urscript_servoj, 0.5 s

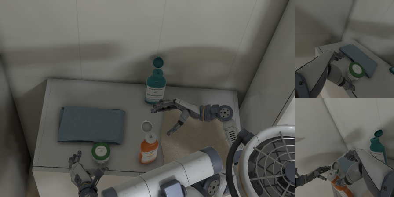R joints -29 39 50 107 119 -70 2, 339 -314 192, 20 90 -38, 97 -14 18, 84, tips 15 -3 125, 21 97 125, 4 96 126, -13 97 122, -28 96 107. L joints 36 33 -75 117 -9 -55 130, 429 -63 64, 25 -78 -57, -95 -31 0, 96, tips 15 12 123, 21 -104 125, 4 -106 125, -13 -107 122, -28 -105 102. Torso joints 548. Camera -162 386 1625, 35 -42 -83, -69 -72 8
servoj([-0.5007, 0.6821, 0.8689, 1.8732, 2.0834, -1.2140, 0.0349]) # right
rq_move(32) # right
set_thumb([0.015, -0.003, 0.125]) # right
set_index([0.021, 0.097, 0.125]) # right
set_middle([0.004, 0.096, 0.126]) # right
set_ring([-0.013, 0.097, 0.122]) # right
set_little([-0.028, 0.096, 0.107]) # right
servoj([0.6261, 0.5693, -1.3057, 2.0481, -0.1624, -0.9675, 2.2662]) # left
rq_move(0) # left
set_thumb([0.015, 0.012, 0.123]) # left
set_index([0.021, -0.104, 0.125]) # left
set_middle([0.004, -0.106, 0.125]) # left
set_ring([-0.013, -0.107, 0.122]) # left
set_little([-0.028, -0.105, 0.102]) # left
set_torso([0.548])

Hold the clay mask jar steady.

servoj([-0.4724, 1.1706, 0.6947, 2.1410, 1.8466, -0.9196, 0.5789]) # right
rq_move(0) # right
set_thumb([0.015, -0.011, 0.124]) # right
set_index([0.021, 0.104, 0.124]) # right
set_middle([0.004, 0.105, 0.125]) # right
set_ring([-0.013, 0.105, 0.122]) # right
set_little([-0.028, 0.103, 0.103]) # right
servoj([0.6240, 0.5689, -1.3063, 2.0450, -0.1658, -0.9644, 2.2675]) # left
rq_move(1) # left
set_index([0.021, -0.106, 0.124]) # left
set_middle([0.004, -0.107, 0.125]) # left
set_ring([-0.013, -0.106, 0.122]) # left
set_little([-0.028, -0.104, 0.102]) # left
set_torso([0.549])
